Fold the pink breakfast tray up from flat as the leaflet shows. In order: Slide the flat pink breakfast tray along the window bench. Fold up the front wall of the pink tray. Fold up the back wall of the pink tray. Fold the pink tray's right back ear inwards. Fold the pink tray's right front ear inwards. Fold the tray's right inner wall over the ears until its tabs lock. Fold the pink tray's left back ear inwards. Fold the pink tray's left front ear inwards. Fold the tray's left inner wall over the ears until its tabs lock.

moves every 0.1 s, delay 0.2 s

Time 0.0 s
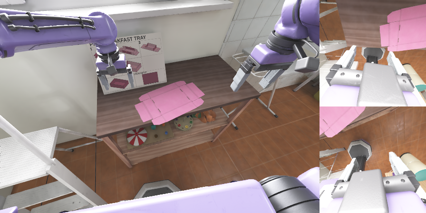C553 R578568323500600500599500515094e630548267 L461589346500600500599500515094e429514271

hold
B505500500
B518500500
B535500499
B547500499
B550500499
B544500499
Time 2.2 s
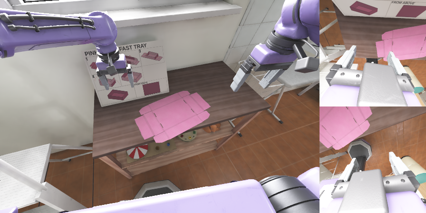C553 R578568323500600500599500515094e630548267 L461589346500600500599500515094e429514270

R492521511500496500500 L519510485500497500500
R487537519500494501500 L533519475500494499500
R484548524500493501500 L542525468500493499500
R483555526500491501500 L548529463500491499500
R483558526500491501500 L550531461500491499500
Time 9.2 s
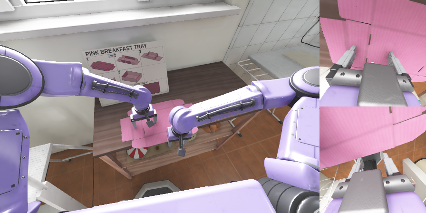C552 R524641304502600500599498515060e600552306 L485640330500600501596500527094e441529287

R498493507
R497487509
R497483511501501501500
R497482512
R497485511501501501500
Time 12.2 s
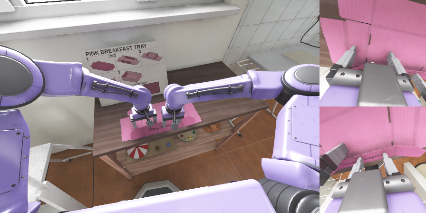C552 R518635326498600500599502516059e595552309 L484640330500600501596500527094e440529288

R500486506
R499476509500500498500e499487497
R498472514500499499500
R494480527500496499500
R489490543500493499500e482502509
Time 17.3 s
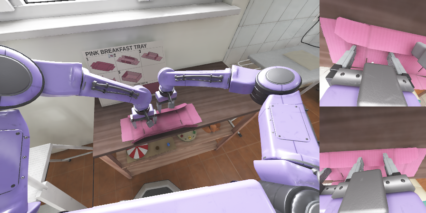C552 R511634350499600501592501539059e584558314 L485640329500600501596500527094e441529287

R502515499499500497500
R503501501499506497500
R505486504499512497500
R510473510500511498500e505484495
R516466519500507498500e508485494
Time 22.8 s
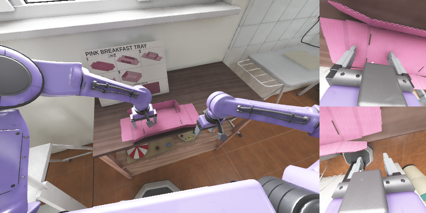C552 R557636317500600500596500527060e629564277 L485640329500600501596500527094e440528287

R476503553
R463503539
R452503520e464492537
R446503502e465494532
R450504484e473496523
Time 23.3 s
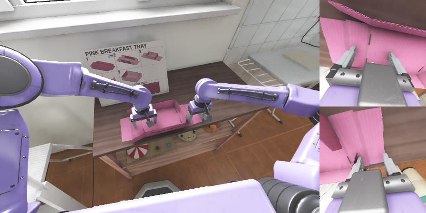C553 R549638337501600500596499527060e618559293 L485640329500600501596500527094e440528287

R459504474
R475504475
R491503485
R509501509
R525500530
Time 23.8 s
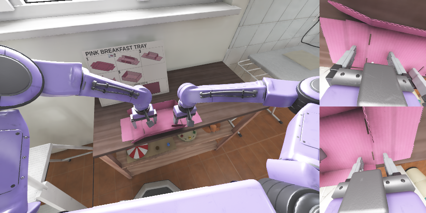C553 R532639330501600500596499527060e607557303 L485640329500600501596500527094e441528287

R541499543e518508487
R552499545e525510481
R559499542
R562500538500500500468
R556502532500500499500
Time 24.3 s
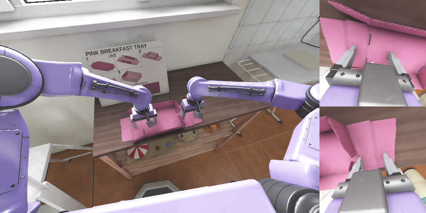C553 R545638341500600500596500527060e612559299 L485640329500600501596500527094e441528287

R547506524500500498500
R529511516
R513515509
R498513503
R490508500e497504504
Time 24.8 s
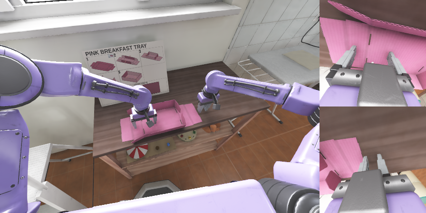C553 R565639351501600500596499527028e618561293 L485640329500600501596500527094e440528287

R489505500
R490505500
hold
hold
hold
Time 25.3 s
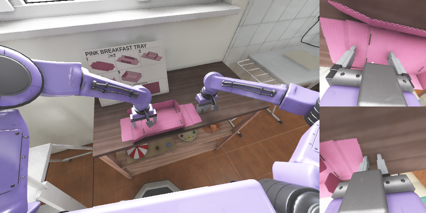C552 R563640351502600501596498527027e618562294 L485640329500600501596500527094e440528287

R495502501499500504500
R494497501498500508500
R491490500496500513500
R486482499495500517500
R480479497495500516500
R478481496496500512500
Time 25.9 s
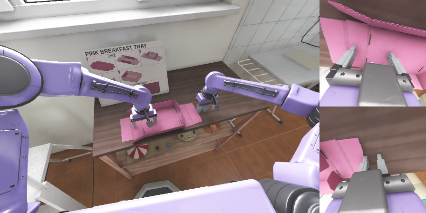C553 R562640351498600499596502527027e619562292 L485640329500600500596500527094e440528287

R495495501499500502500
R515512507502500492500
R524527509504500485500
R519532508505500483500e493504509
R503523504503500487500e491502511
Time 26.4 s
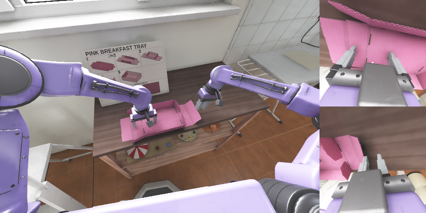C552 R560633350485599496595515527028e621562290 L485640329500600501596500527094e441528287

R491512501
R487500500499500501500
R488496499498500508500
R490491500496500514500
R488488499495500519500
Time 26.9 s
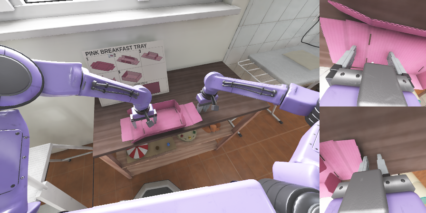C552 R563640351501600500596499527028e618562294 L485640329500600501596500527094e441528287

R484489498493500522500
R481490497493500524500
R477494496493500524500
R473497496493500524500
R471492495493500523500
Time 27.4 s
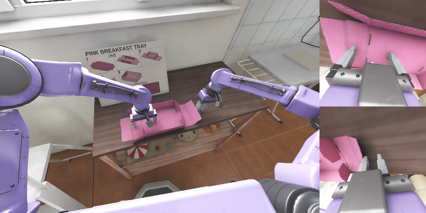C553 R558635349477597493593524526027e621563290 L485640329500600501596500527094e440528287

R469484495494500521500
R468478495496500516500e502504498
R468477494497500510500
R467480494
R466485494
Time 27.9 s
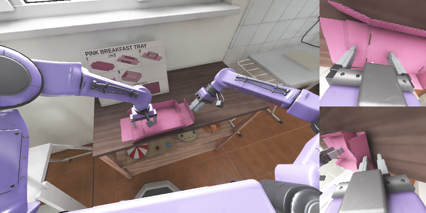C553 R547630346448584486581554523028e622566288 L485640329500600501596500527094e440528287

R465493494
R468501494
R475509496501500496500
R484514498503500491500
R491516500504500484500
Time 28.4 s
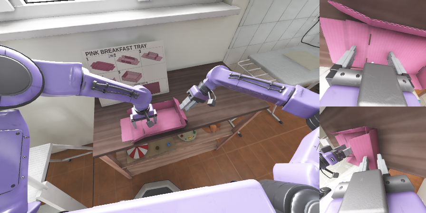C553 R533624343445582485579557522028e620564292 L485640329500600501596500527094e441528287

R496517502505500480500e483490516
R496519502505500477500
R496521502505499477500
R496521502504499483500
hold
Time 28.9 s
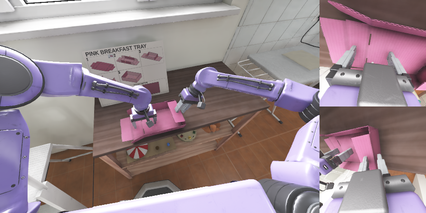C552 R529627342460591490588542524028e614561297 L484640330500600501596500527094e440529287

hold
hold
hold
hold
hold
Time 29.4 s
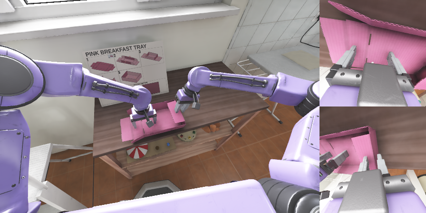C552 R529628342475597494593526526027e610557301 L484640330500600501596500527094e440529288

R496520502499500498500
hold
hold
hold
R496518502
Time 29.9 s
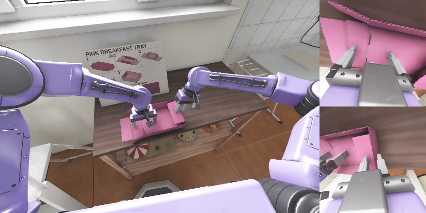C552 R529628342475597494593526526027e610557301 L484640330500600501596500527094e440529288

hold
hold
hold
hold
hold
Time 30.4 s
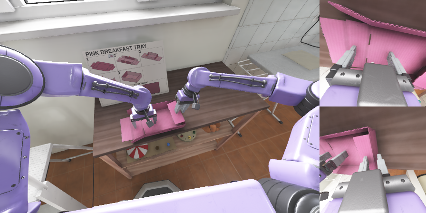C552 R529628342475597494593525526027e610557301 L484640330500600501596500527094e440529288

hold
hold
hold
hold
hold
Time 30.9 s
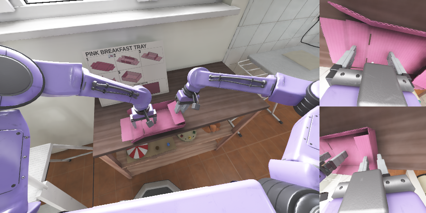C552 R529629342476597494593525526027e609557301 L484640330500600501596500527094e440529288

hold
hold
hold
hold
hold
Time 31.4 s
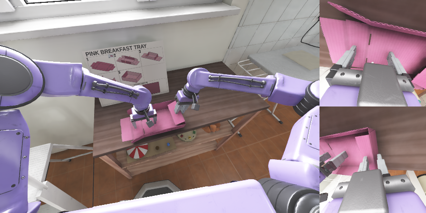C552 R529629342476597494593525526027e609557301 L484640330500600501596500527094e440529287

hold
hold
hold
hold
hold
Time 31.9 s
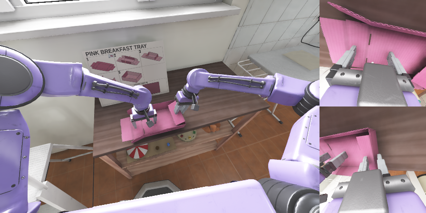C552 R529630342476597494593525526028e609557301 L485640330500600501596500527094e440529287

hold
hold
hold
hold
R502511502501500492500
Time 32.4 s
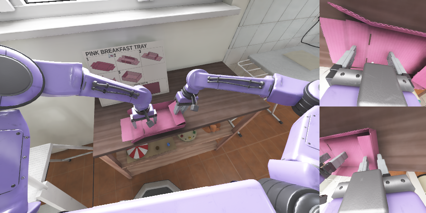C552 R528631342476597494593525526028e609558301 L485640329500600501596500527094e441529287

R504514503503500486500
R508512504505500480500
R511510505505500479500
R513506505504500483500
R514503505502500489500
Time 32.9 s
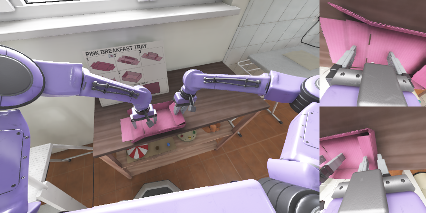C552 R529631342486599497595514527029e606555303 L485640330500600501596500527094e441529287

R517502506e502499498
R520502507500500496500e507502496
R521506507500500496507 L500517500
R518511507
R515512507
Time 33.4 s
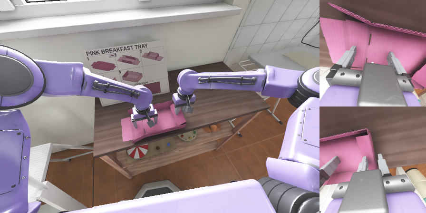C553 R532630342498600500597502526031e604551304 L486640329500600501596500527093e442529287

hold
hold
R513511506
hold
hold
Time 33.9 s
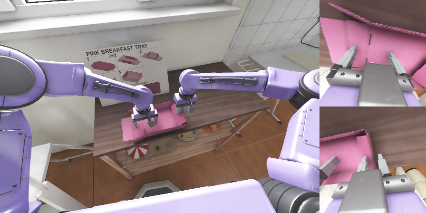C552 R533631342498600501596502526032e605552304 L486640330500600501596500527093e443529287

L498517500
hold
hold
hold
hold
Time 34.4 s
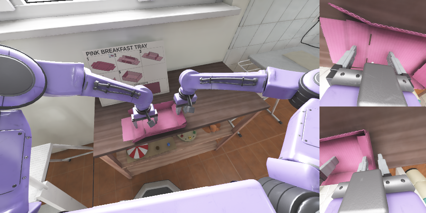C552 R533631342498600501596501526031e604552304 L486640330500600501596500527093e442529287

hold
hold
hold
hold
hold
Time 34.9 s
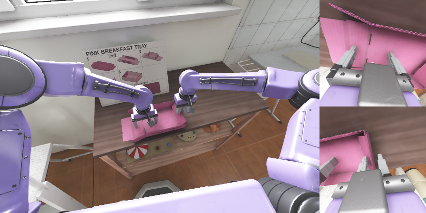C552 R533631342499600501596501526031e604552304 L486640330500600501596500527093e442529287

hold
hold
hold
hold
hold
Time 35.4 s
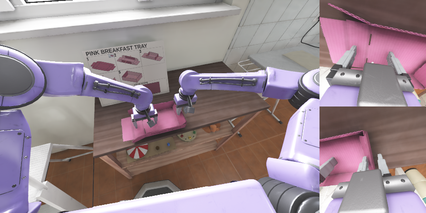C552 R533632342499600501596500526030e604552304 L486640330500600501596500527093e442529287

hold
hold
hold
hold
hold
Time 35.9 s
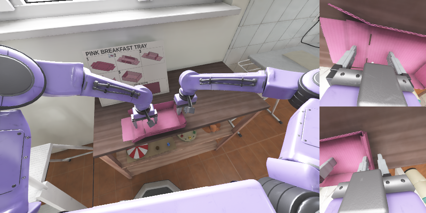C552 R534632342500600501596500526030e604552304 L486640329500600501596500527093e442529287

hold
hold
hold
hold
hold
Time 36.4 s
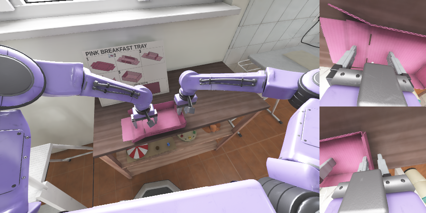C553 R534632343500600501596499526030e604552304 L486640329500600501596500527093e441529287

R505504504
hold
hold
hold
hold
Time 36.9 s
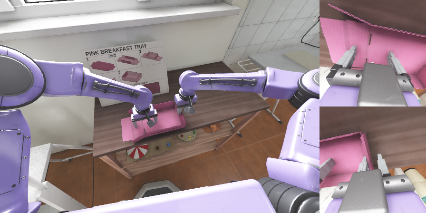C553 R534632343501600501596499527029e603552304 L486640329500600501596500527093e441529287

hold
hold
R504509503
R504515503
R505518503
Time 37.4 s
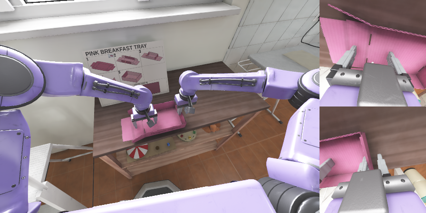C553 R534632343501600501596499527029e603552304 L485640329500600501596500527093e441529287

R505519504
hold
R505518504
hold
hold
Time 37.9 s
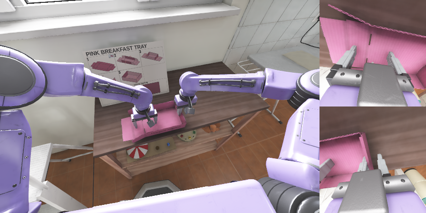C552 R534634343500600501596499527029e603553305 L486640330500600501596500527093e442529288

hold
R503510503 L498497499499500500500
R501505503 L497477500
R499503502 L485462506
R495503501500500499540 L472454517e469482484
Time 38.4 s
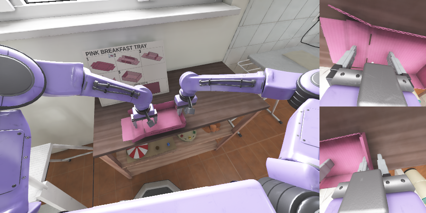C553 R534634343500600501596499527029e603552304 L485640329499600500596500527094e441529287

R490505498500500499540e491502507 L459463527e464494491
R483508497500500499540e487503509 L452475536500500500466
R476511495500500499530e482504512 L449487544
R473514493 L450495547
R476516493 L458503545
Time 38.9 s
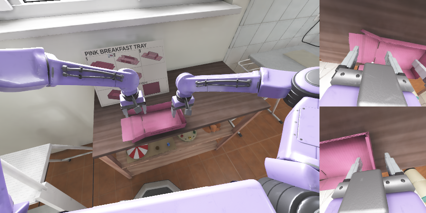C553 R531635341502600501596498527068e601552304 L472624337500600500596500527064e430523281

R483517495 L468512540
R492519497 L480527525500500500500
R499519499 L489538511
R502520500 L495534502
R502520500
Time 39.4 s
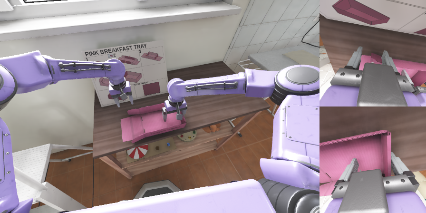C553 R523640340501600501596498527093e593554309 L457628353500600500596500527060e424533286

L498509502
hold
hold
hold
hold
hold
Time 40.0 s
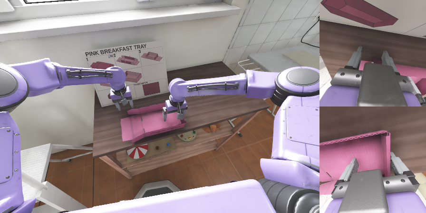C553 R523640340498600500596501527093e595555309 L456635353500600500596500526060e425537289

L499503505
L499504506
hold
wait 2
L497505487e491494494
L496508470500501500500
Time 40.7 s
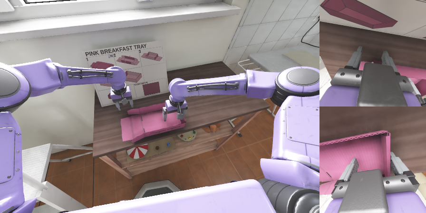C553 R523640340498600500596501527093e595555309 L456635354500600500596500526060e425537290

L499508454
L507506449
L521505456
L535504467e517486495
L546505486
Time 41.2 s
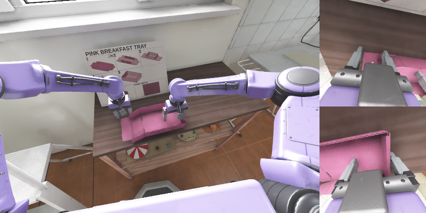C552 R523640340498600500596501527093e595555309 L456637341500600501597500526060e422531285

L552504503
L549505520
L541505531
L524504530
L509502520
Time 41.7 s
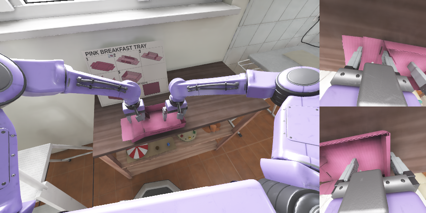C553 R523640340498600500596501527093e595555309 L474638335500600501597500526060e432529286

L491498497
L479493474e479479484
L471484457
L472477448
L479472443
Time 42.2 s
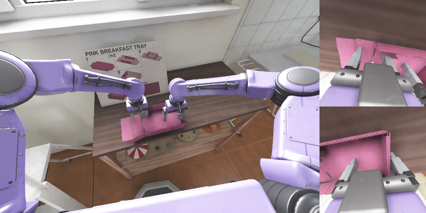C553 R523640340498600500596501527093e594555309 L476637336500600501597500526060e435531288

L488472440
L497478436e489467457
L504485434e495472461
L510496433e503477467
L511507436
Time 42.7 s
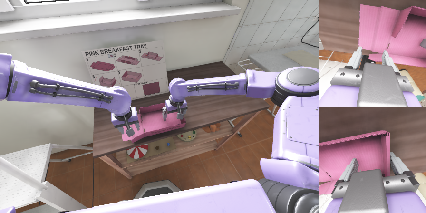C552 R523640340498600500596501527093e595555309 L470626311500600502597499526060e426514271

L506526455
L497541480
L485538514
L476526540e489522529
L473512556
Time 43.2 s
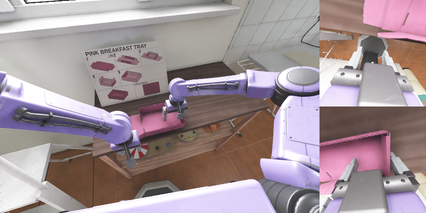C552 R523640341498600501596501527093e594555309 L472633292500600501597500526060e432508264

L478506560
L494504557
L512503552
L532503541
L545504529e529516521
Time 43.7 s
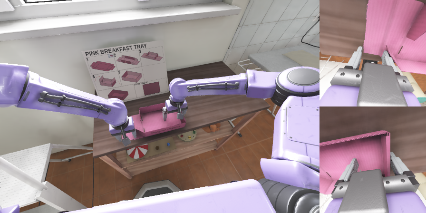C553 R523640340498600500596501527093e595555309 L466637312500600500597500526060e427517274

L552504511
L549505498
L535503491
L516503491
L488501503
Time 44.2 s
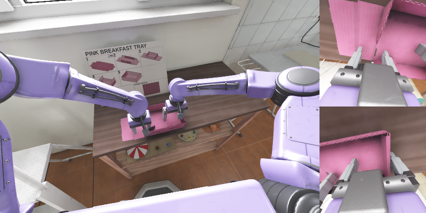C553 R523640340498600500596501527093e594554309 L483638319500600501597500526060e438523282

L464500513
L444499517e457500495
L433498513e450499490
L428499507e448499485
L428500503499500500468e451499482
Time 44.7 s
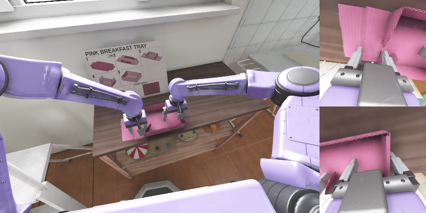C553 R523640340498600500596501527093e594554309 L475638320500600501597500526060e435522281

L436503499499500501500e460500483
L448506498499500502500e471501487
L467511498
L485515501
L501513504499500501500
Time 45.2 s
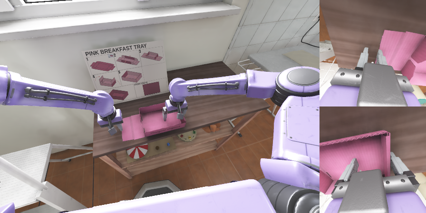C553 R523640340498600500596501527093e595555309 L449638320500600501597500526028e416522275

L510507506
L511505506
hold
hold
hold
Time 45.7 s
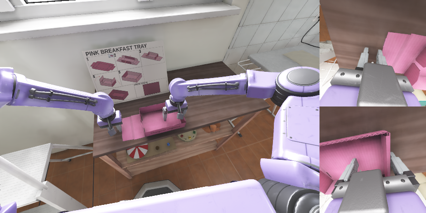C552 R523640341498600501596501527093e595555309 L448640320498600500597502525027e416523276

L503501504501499496500
L505497503502499492500
L509489504503499487500
L513481506504499484500
L519478507504500484500
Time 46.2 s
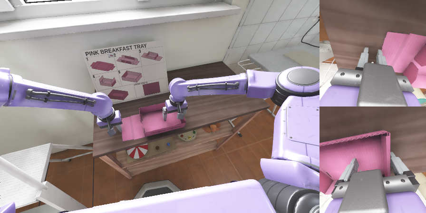C553 R523640340498600500596501527093e595555309 L449640320503600501596497526027e415523275

L520481508503500488500
L503495503500500498500e493501495
L483512498497500508500
L474525495495500515500
L479530497495500517500
